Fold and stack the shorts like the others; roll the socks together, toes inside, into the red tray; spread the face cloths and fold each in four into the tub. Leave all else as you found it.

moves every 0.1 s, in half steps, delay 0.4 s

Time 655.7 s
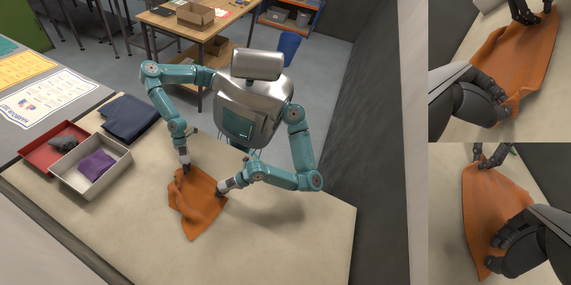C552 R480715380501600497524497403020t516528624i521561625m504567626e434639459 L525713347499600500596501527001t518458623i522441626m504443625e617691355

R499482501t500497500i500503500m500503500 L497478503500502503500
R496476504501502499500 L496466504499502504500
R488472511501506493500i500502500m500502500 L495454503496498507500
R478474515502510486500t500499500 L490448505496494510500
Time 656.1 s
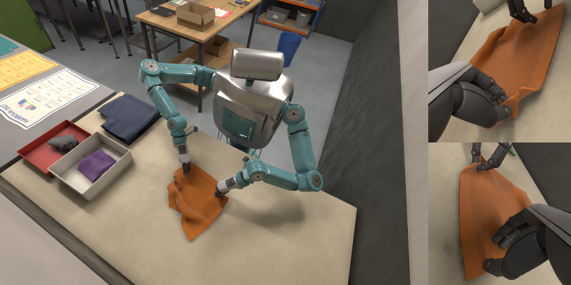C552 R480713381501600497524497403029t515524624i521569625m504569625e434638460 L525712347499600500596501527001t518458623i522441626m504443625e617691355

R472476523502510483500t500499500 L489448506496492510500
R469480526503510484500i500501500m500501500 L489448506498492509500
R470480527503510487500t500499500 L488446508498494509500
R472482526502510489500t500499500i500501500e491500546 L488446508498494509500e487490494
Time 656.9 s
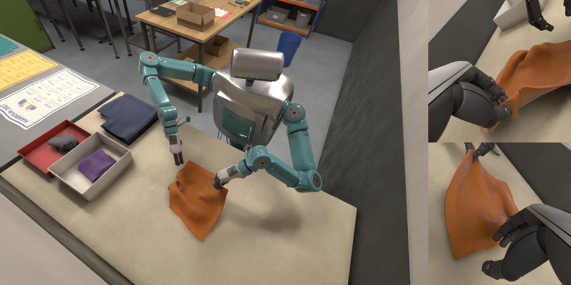C552 R472703388516599498513496401036t515521624i521572625m504573625e430636476 L521692350487599495593514533001t518458623i522441626m504443625e612685351

R490484505502510483500 L486448506496492510500
R494488500502512480500 L486448506495492509500
R496488499500512479500 L485448508495490509500
R496488499500512479500 L485448508494490510500
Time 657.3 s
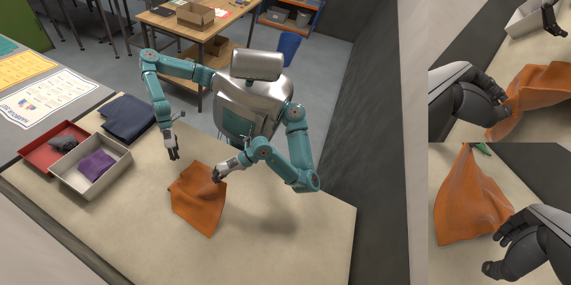C552 R468699392523597498507497400037t515521624i521573626m504573625e429637482 L518682351483598493591519536001t518458623i522441626m504443625e608681349

R496488499499512480500 L485448508494490510500
R494490498499512480500 L483448507495490509500
R494492498500512479500 L483450507495490509500
R494490498500512479500 L483450507494490510500
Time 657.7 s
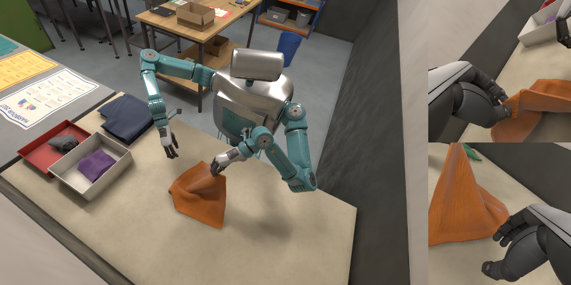C552 R468696392537593497498497400037t515521624i521573626m504574625e428639485 L515670352477596488587526542001t518458623i522441626m504443625e602677348

R496490496499512477500 L486448506495490512500
R496492496499514477500 L486448506495490512500
R493492496499514477500 L485448505494490510500
R494492498499514477500 L488448505494488510500
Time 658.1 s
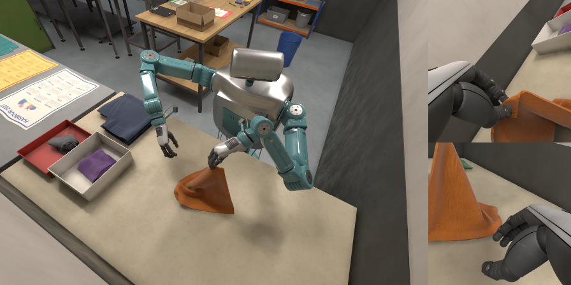C552 R467694391550586492489498401037t515521624i521573626m504574625e428642488 L512660353471594482582534546001t517458623i522441626m504443625e595671347

R496494496496514475500 L488446505494488510500
R500494494493514475500 L489446503492490509500
R504494490492514476500 L489446503493490507500t501482492
R508494488492516476500 L490448505493490507500
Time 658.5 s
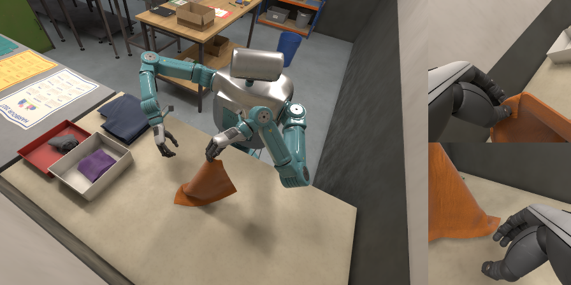C552 R466691390563576486479499402037t515521624i521573626m504574625e427645491 L508648354465591476575542551001t517458623i522441626m504443626e589664347

R510494485490516475500 L492448503492488509500e490448505
R513496482491516474500e500508497 L492448503492488509500e502440504
R516498482490514475500e499508492 L494452500492488509500e500450506
R517498483492512479500e498508493 L496460502493492507500
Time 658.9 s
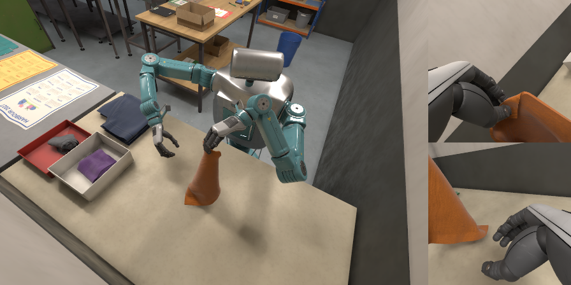C552 R467689388574561474467499406037t515521624i521573626m504574625e427650494 L506635355462587468567550555001t517457623i522441626m504443626e582654348

R511500488495510485500 L497474500495494506500
R505498491497506489500 L497484500
R504500496 L500492500499498501500
hold
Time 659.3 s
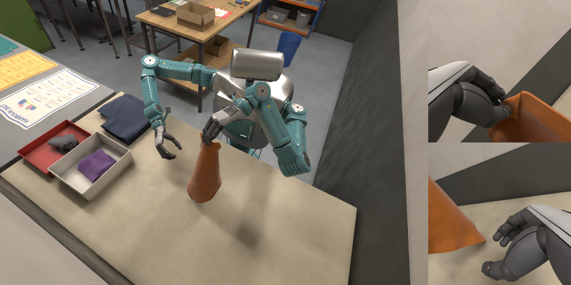C552 R470688384580547463458499409037t515521624i521573626m504574625e427651493 L504626355460583461560556557001t517457623i522441626m504442626e582645349

R500500500 L500500500
hold
hold
hold
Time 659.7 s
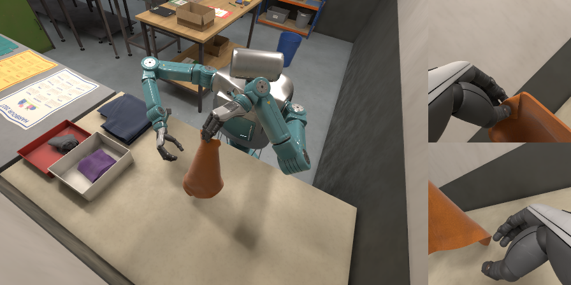C552 R471688382582541459455501411037t515521624i521573626m504574625e427653492 L504623355459581458557558557001t516457622i522441626m504442626e581643349

hold
hold
hold
hold
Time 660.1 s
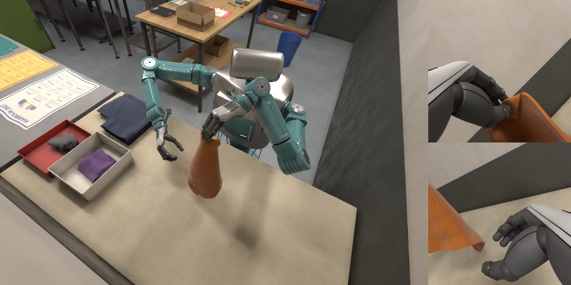C552 R471688382582541459455501411037t515521624i521573626m504574625e427653492 L504623355459581458557558557001t516457622i522441626m504442626e580643350

hold
hold
hold
hold
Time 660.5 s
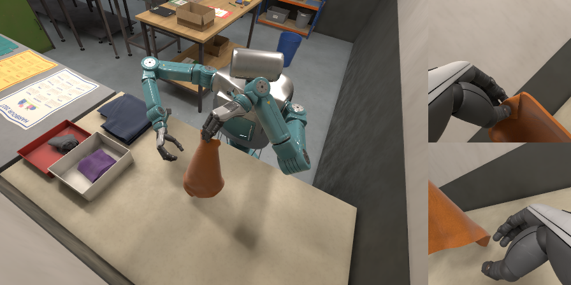C552 R471688382582541459455501411037t515521624i521573626m504574625e427653492 L504623355459581458557558557001t516457622i522441626m504442626e580643350

hold
hold
hold
hold
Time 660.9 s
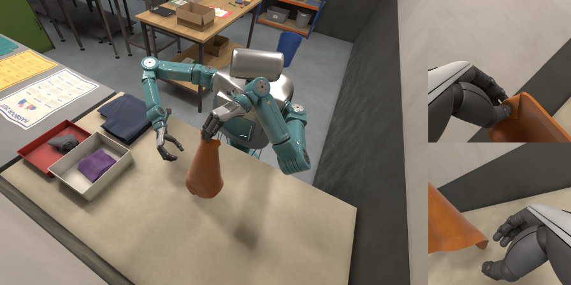C552 R471688382582541459455501411037t515521624i521573626m504574625e427653492 L504623355459581458557558557001t516457622i522441626m504442626e580643350

hold
hold
hold
hold
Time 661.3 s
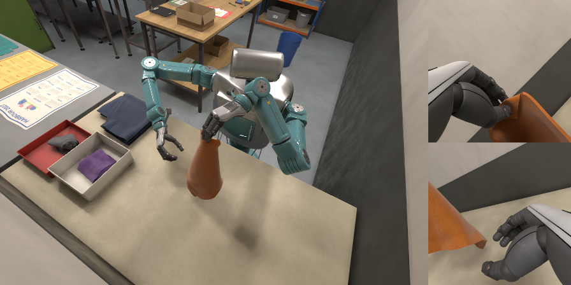C552 R471688382582541459455501411037t515521624i521573626m504574625e427653492 L504623355459581458557558557001t516457622i522441626m504442626e580643350

hold
hold
hold
hold
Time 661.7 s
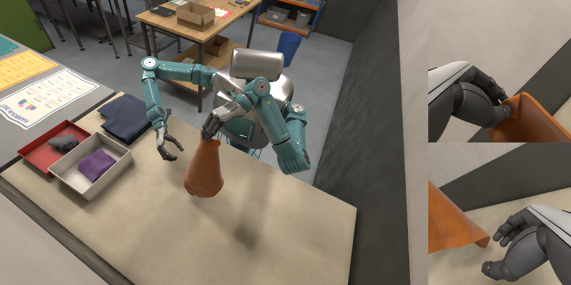C552 R471688382582541459455501411037t515521624i521573626m504574625e427653492 L504623355459581458557558557001t516457622i522441626m504442626e580643350

hold
hold
hold
hold
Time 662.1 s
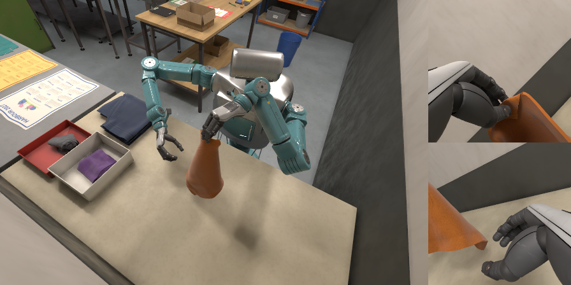C552 R471688382582541459455501411037t515521624i521573626m504574625e427653492 L504623355459581458557558557001t516457622i522441626m504442626e580643350

hold
hold
hold
hold
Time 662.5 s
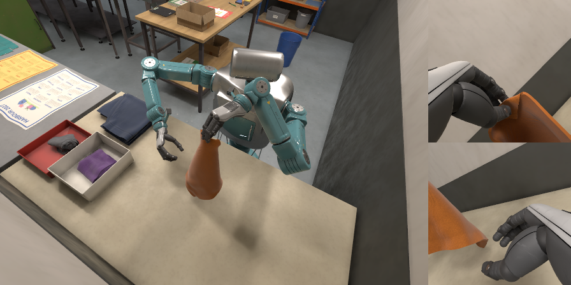C552 R471688382582541459455501411037t515521624i521573626m504574625e427653492 L504623355459581458557558557001t516457622i522441626m504442626e580643350

hold
hold
hold
hold
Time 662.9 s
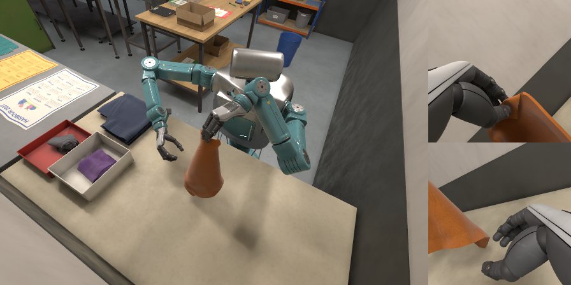C552 R471688382582541459455501411037t515521624i521573626m504574625e427653492 L504623355459581458557558557001t516457622i522441626m504442626e580643350

hold
hold
hold
hold
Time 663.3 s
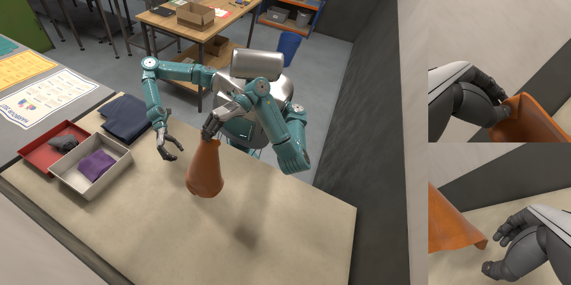C552 R471688382582541459455501411037t515521624i521573626m504574625e427653492 L504623355459581458557558557001t516457622i522441626m504442626e580643350

hold
hold
hold
hold
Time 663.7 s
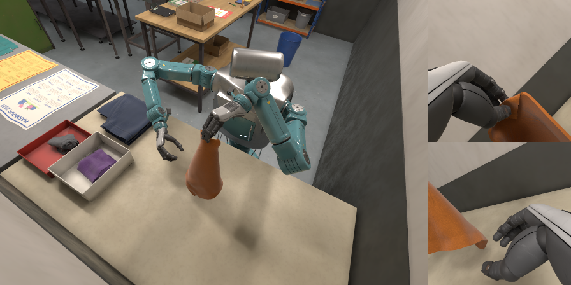C552 R471688382582541459455501411037t515521624i521573626m504574625e427653492 L504623355459581458557558557001t516457622i522441626m504442626e580643350

hold
hold
hold
hold
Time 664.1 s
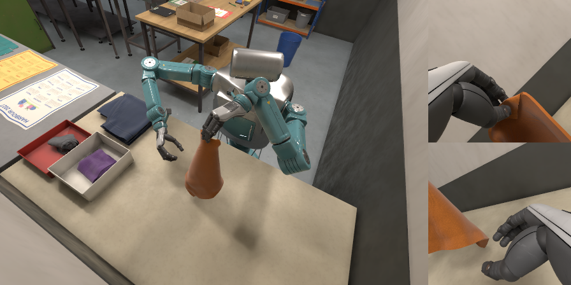C552 R471688382582541459455501411037t515521624i521573626m504574625e427653492 L504623355459581458557558557001t516457622i522441626m504442626e580643350

hold
hold
hold
hold
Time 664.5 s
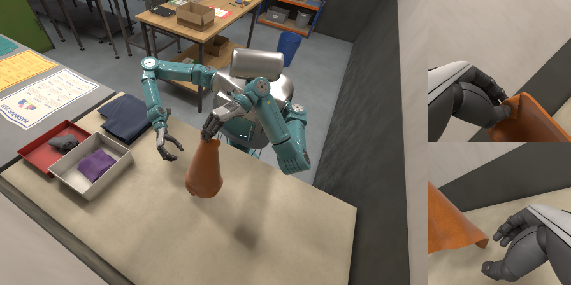C552 R471688382582541459455501411037t515521624i521573626m504574625e427653492 L504623355459581458557558557001t516457622i522441626m504442626e580643350

hold
hold
hold
hold
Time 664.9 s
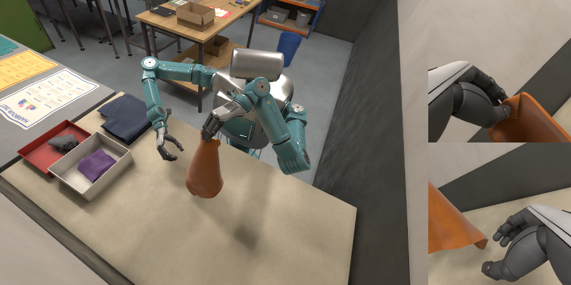C552 R471688382582541459455501411037t515521624i521573626m504574625e427653492 L504623355459581458557558557001t516457622i522441626m504442626e580643350

hold
hold
hold
hold
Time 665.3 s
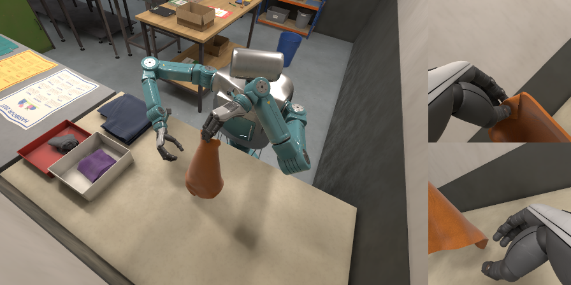C552 R471688382582541459455501411037t515521624i521573626m504574625e427653492 L504623355459581458557558557001t516457622i522441626m504442626e580643350

hold
hold
hold
hold
hold
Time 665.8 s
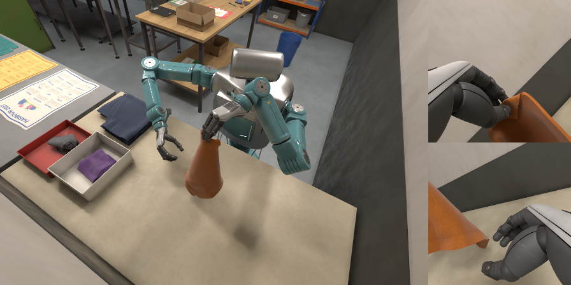C552 R471688382582541459455501411037t515521624i521573626m504574625e427653492 L504623355459581458557558557001t516457622i522441626m504442626e580643350

hold
hold
hold
hold
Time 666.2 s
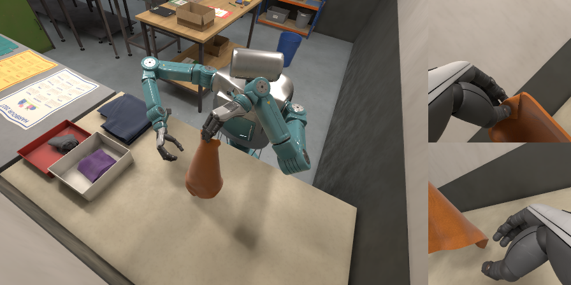C552 R471688382582541459455501411037t515521624i521573626m504574625e427653492 L504623355459581458557558557001t516457622i522441626m504442626e580643350

R499498499500502500500 L497500497499498501500
R498498496499504499500 L494500495499494501500
R495496493499504499500 L489502488497488503500
R492494491497506497500i500501500 L485504484495482506500
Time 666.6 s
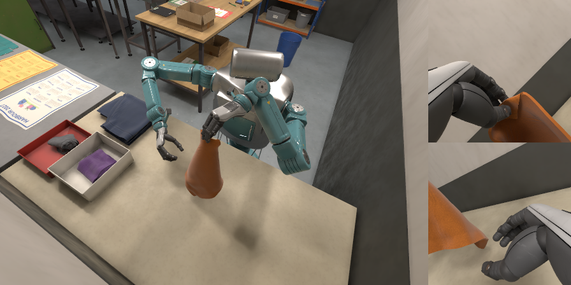C552 R471688382582541459455501411037t515521624i521573626m504574625e427653492 L504623355459581458557558557001t516457622i522441626m504442626e580643350

R489492488497508497500 L480506480493478507500
R489492485498508496500 L479504479493476507500
R488490484497510495500 L477504477493474507500
R488490484496510496500t500499500 L477504474495474509500
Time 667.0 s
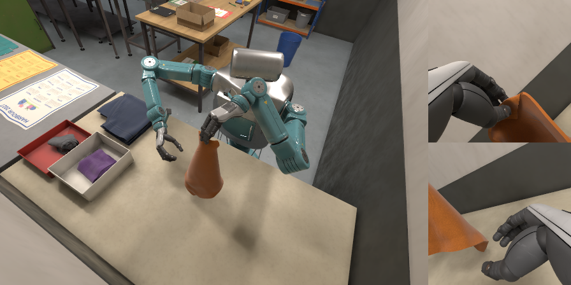C552 R471687381581540457453500412037t515521624i521573626m504574625e427652492 L502623353460580455553560560001t516457622i522441626m504442626e579642350

R488492484496510496500 L476504476493474507500
R488490484497510495500 L476506476493474507500e480482514
R488492484498510496500 L476506476492474509500e484472515
R489490485497510497500 L479504476492476509500
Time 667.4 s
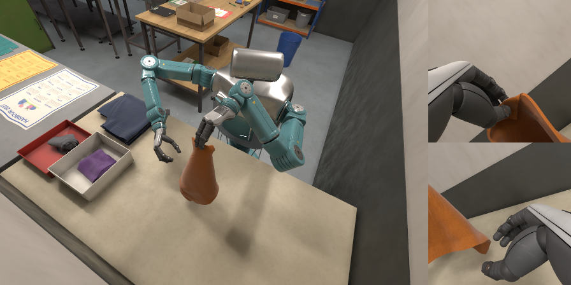C552 R468685378579536450447500415038t515521624i521574626m504574625e427650490 L498624348465575444538566565001t516457622i522441626m504442626e575641352

R489492485496510496500 L477506474493476507500
R486492485496508496500 L476506476493474507500
R488492484498508496500 L476504476493474507500
R489490485498510496500 L476504476493476507500
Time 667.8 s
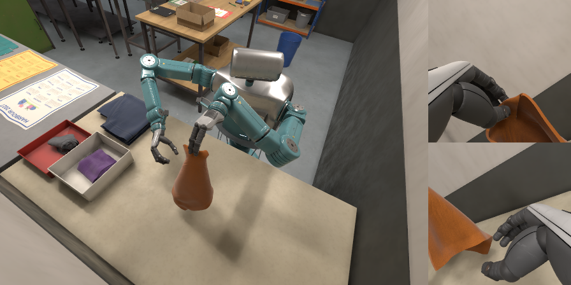C552 R466683374576533444441500419039t515520624i521574626m504574625e427647487 L493625342472570435521571568001t515457622i522441626m504442626e570638355

R491490486496510496500 L480504477493478507500
R492492488497508497500m500501500 L482504481495480506500
R494496492500504497500 L485502487496486504500
R497496495499502499500 L491502492497492503500
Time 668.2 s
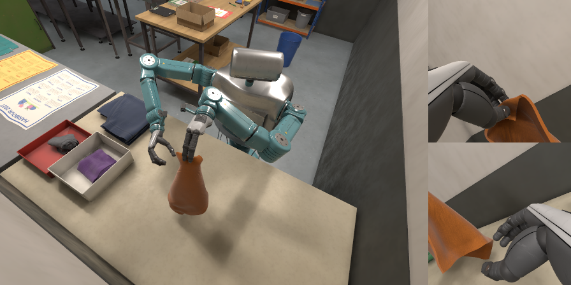C552 R463681371573529439436500423039t515520624i521574626m504574625e427645485 L488626337482566427504574567001t515457622i522441626m504441626e562637359

L498502496499496501500
hold
L500500500
hold
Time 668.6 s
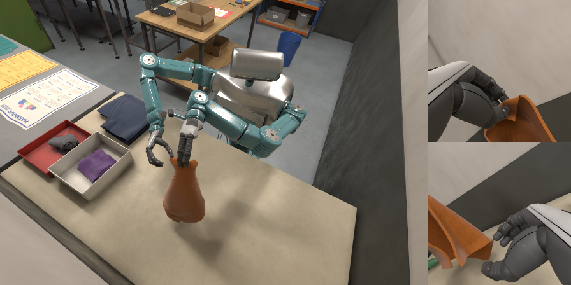C552 R461679368571527435433500426039t515520624i521574626m504574625e428643482 L485626333489563423493576564001t514457622i522441626m504441626e556638364

hold
hold
hold
hold
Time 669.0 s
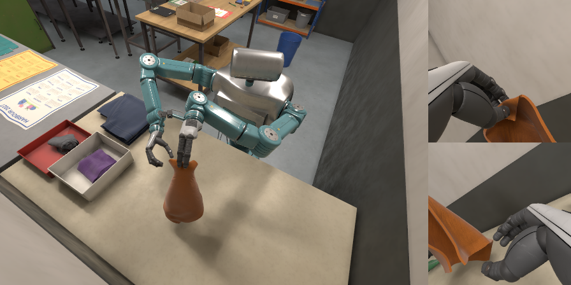C552 R461679368571526434432500426039t515520624i521574626m504574625e428643482 L485627332489563423492577564001t514457622i522441626m504441626e555638365

hold
hold
hold
hold
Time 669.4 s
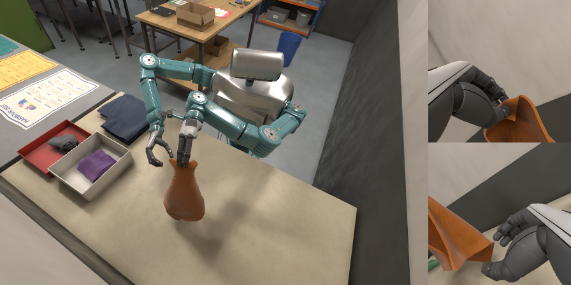C552 R461679368571526435432500426039t515520624i521574626m504574625e428643482 L485627333489563423492577564001t514457622i522441626m504441626e555638365

hold
hold
hold
hold
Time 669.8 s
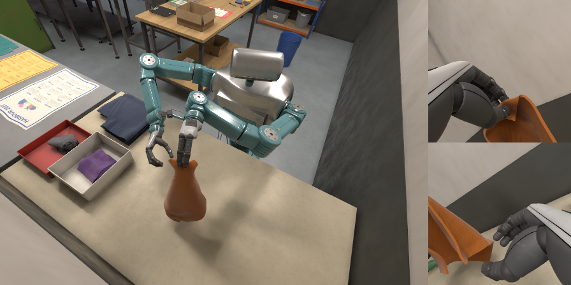C552 R461679368571526435432500426039t515520624i521574626m504574625e428643482 L485627333489563423492577564001t514457622i522441626m504441626e555638365

hold
hold
hold
hold
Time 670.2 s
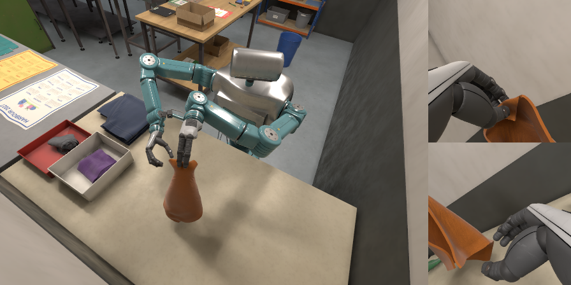C552 R461679368571526435432500426039t515520624i521574626m504574625e428643482 L485627333489563423492577564001t514457622i522441626m504441626e555638365

hold
hold
hold
hold
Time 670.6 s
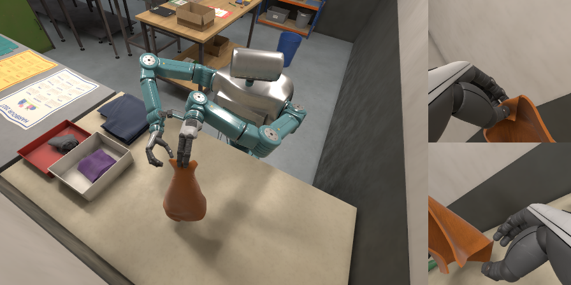C552 R461679368571526435432500426039t515520624i521574626m504574625e428643482 L485627333489563423492577564001t514457622i522441626m504441626e555638365

hold
hold
hold
hold
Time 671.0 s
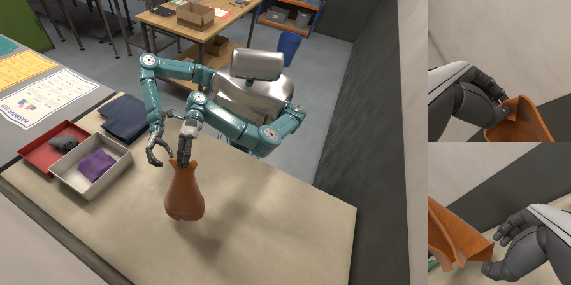C552 R461679368571526435432500426039t515520624i521574626m504574625e428643482 L485627333489563423492577564001t514457622i522441626m504441626e555638365

hold
hold
hold
hold
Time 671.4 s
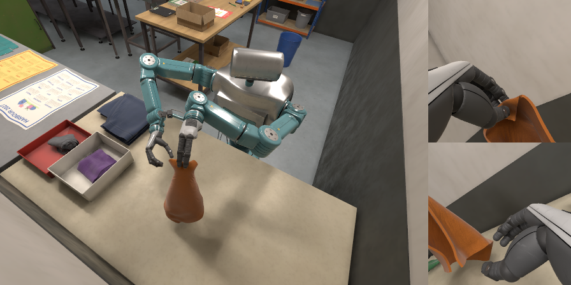C552 R461679368571526435432500426039t515520624i521574626m504574625e428643482 L485627333489563423492577564001t514457622i522441626m504441626e555638365

hold
hold
hold
hold
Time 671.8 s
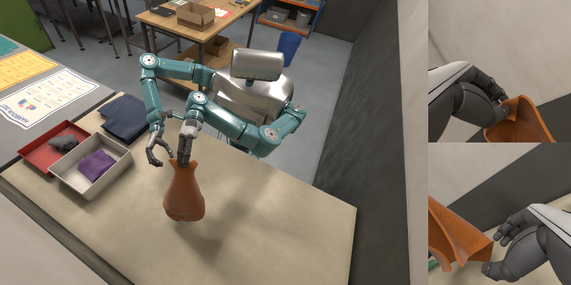C552 R461679368571526435432500426039t515520624i521574626m504574625e428643482 L485627333489563423492577564001t514457622i522441626m504441626e555638365

hold
hold
hold
hold
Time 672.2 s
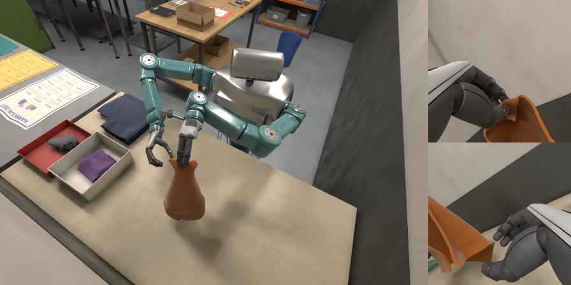C552 R461679368571526435432500426039t515520624i521574626m504574625e428643482 L485627333489563423492577564001t514457622i522441626m504441626e555638365

hold
hold
hold
hold
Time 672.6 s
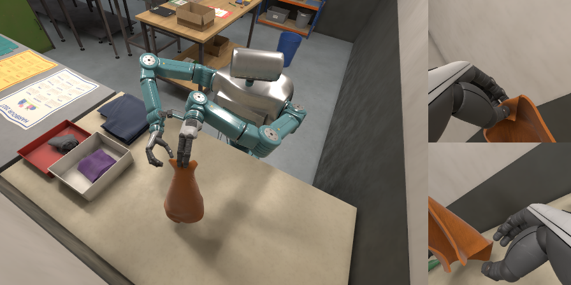C552 R461679368571526435432500426039t515520624i521574626m504574625e428643482 L485627333489563423492577564001t514457622i522441626m504441626e555638365

hold
hold
hold
hold
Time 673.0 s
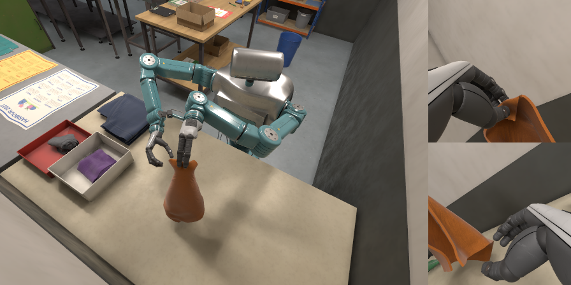C552 R461679368571526435432500426039t515520624i521574626m504574625e428643482 L485627333489563423492577564001t514457622i522441626m504441626e555638365

hold
hold
hold
hold
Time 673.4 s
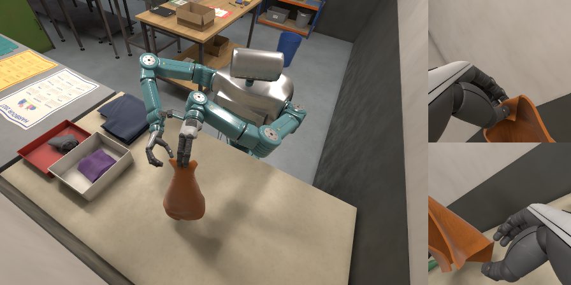C552 R461679368571526435432500426039t515520624i521574626m504574625e428643482 L485627333489563423492577564001t514457622i522441626m504441626e555638365

hold
hold
hold
hold
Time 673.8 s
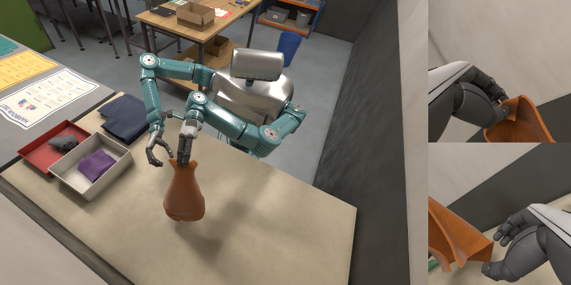C552 R461679368571526435432500426039t515520624i521574626m504574625e428643482 L485627333489563423492577564001t514457622i522441626m504441626e555638365

hold
hold
hold
hold
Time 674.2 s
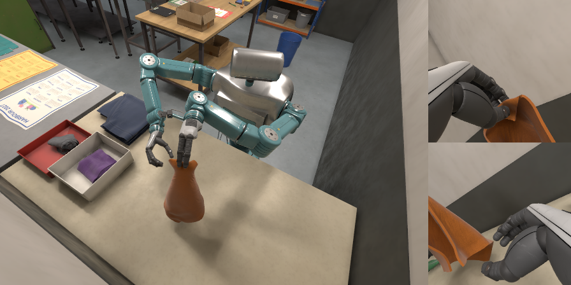C552 R461679368571526435432500426039t515520624i521574626m504574625e428643482 L485627333489563423492577564001t514457622i522441626m504441626e555638365

hold
hold
hold
hold
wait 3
